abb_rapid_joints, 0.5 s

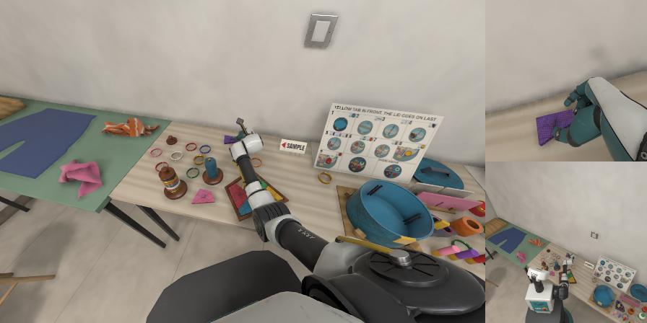R joints 36 -2 63 -16 -37 81, 727 -215 60, 64 46 -62, 58 -82 0, 27, tips 15 18 125, 15 75 126, 7 43 74, -10 40 66, -21 39 60. Torso joints 324. Base. Head -18 47. Camera 92 -28 621, 62 -21 -76, -31 -95 1
MoveAbsJ [36.1,-2.3,63.0,-15.7,-36.8,80.6], vmax, fine, tool0;
g_MoveTo 26.5;
Set_thumb [14.9,17.7,124.9];
Set_index [14.6,75.2,125.7];
Set_middle [6.7,43.2,74.1];
Set_ring [-9.9,40.4,65.9];
Set_little [-21.1,39.2,59.5];
Set_torso [324.5];
Set_base [0.0,0.0,0.0];
Set_head [-18.1,46.5];

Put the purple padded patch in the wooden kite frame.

MoveAbsJ [46.2,-4.5,40.3,-27.2,-30.9,88.6], vmax, fine, tool0;
g_MoveTo 9.3;
Set_thumb [15.0,29.4,124.9];
Set_index [14.8,62.3,125.7];
Set_middle [6.7,43.2,74.2];
Set_ring [-9.9,40.5,66.4];
Set_little [-20.8,39.2,59.6];
Set_base [0.0,-0.1,0.0];
